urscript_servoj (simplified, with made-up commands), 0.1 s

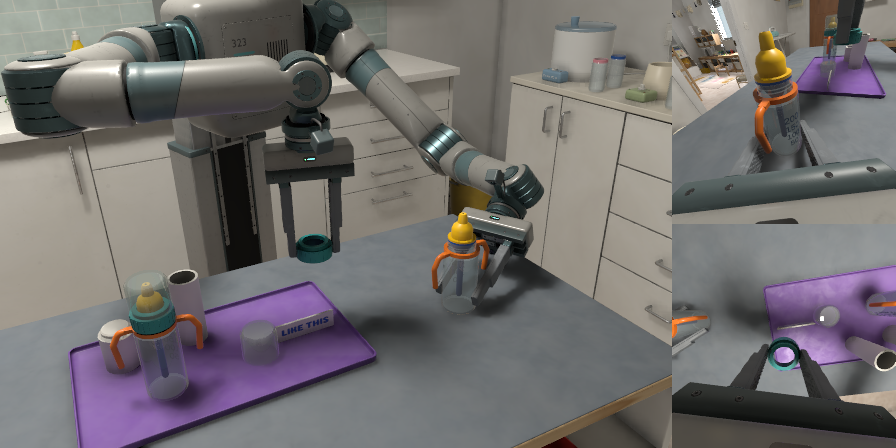R joints 94 46 -92 105 -87 90 -88, 595 -255 142, -1 0 -100, -54 -84 0, 57. L joints 46 14 -40 69 91 -59 119, 735 -62 32, 16 -90 -41, -98 -18 0, 57. Torso joints 687. Base. Camera 1229 -753 563, -68 59 -43, 67 74 -4
right: servoj([1.6369, 0.8068, -1.6073, 1.8337, -1.5212, 1.5692, -1.5428])
right: rq_move(142)
left: servoj([0.8034, 0.2500, -0.7047, 1.2118, 1.5946, -1.0250, 2.0760])
left: rq_move(142)
set_torso([0.687])
set_base([0.000, 0.000, 0.0000])

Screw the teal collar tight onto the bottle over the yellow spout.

right: servoj([1.6655, 0.6750, -1.5933, 1.7144, -1.4974, 1.5943, -1.7430])
right: rq_move(149)
left: servoj([0.8028, 0.2503, -0.7051, 1.2118, 1.5936, -1.0242, 2.0751])
left: rq_move(150)
set_base([0.000, 0.000, 0.0002])
